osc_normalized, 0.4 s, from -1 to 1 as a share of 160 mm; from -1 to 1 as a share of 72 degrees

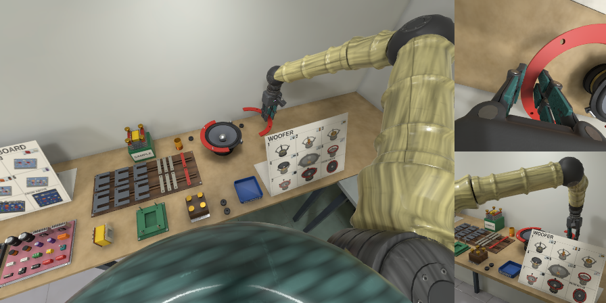R 802 -493 141, 0 0 -100, -2 100 0, 26. Base. Head -19 52. Camera 121 -26 845, 58 -20 -79, -33 -94 0

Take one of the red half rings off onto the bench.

[0.065, -0.555, -0.217, 0.000, 0.000, 0.000, 0.71, 0.000, 0.000, 0.000, 0.000, 0.000]
